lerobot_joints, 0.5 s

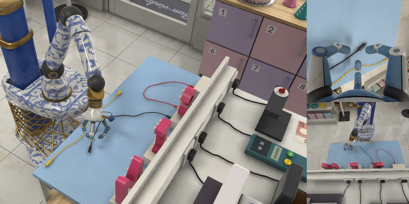R joints -44 18 -68 118 -8 31 108, 478 -219 42, 25 -47 -84, -57 -78 27, 40, tips 0 -28 133, 24 14 133, -24 14 132. Torso joints 305. Base. Camera 1065 -895 1225, -30 62 -72, 86 50 8
{"j1.pos": -43.5, "j2.pos": 18.4, "j3.pos": -68.4, "j4.pos": 117.5, "j5.pos": -7.7, "j6.pos": 30.5, "j7.pos": 107.8, "grip.pos": 28, "thumb_x.pos": 0.0, "thumb_y.pos": -27.9, "thumb_z.pos": 132.6, "index_x.pos": 24.4, "index_y.pos": 14.0, "index_z.pos": 132.6, "middle_x.pos": -24.3, "middle_y.pos": 14.2, "middle_z.pos": 132.3, "t1.pos": 304.6, "forward.pos": 0.0, "left.pos": 0.0, "turn_left.pos": 0.0}

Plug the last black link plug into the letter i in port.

{"j1.pos": -40.1, "j2.pos": 19.7, "j3.pos": -66.7, "j4.pos": 119.4, "j5.pos": -6.4, "j6.pos": 27.0, "j7.pos": 106.5, "grip.pos": 27, "thumb_x.pos": 0.0, "thumb_y.pos": -24.9, "thumb_z.pos": 132.6, "index_x.pos": 22.4, "index_y.pos": 13.0, "index_z.pos": 132.6, "middle_x.pos": -22.2, "middle_y.pos": 13.2, "middle_z.pos": 132.2, "t1.pos": 304.6, "forward.pos": 0.0, "left.pos": 0.0, "turn_left.pos": 0.0}
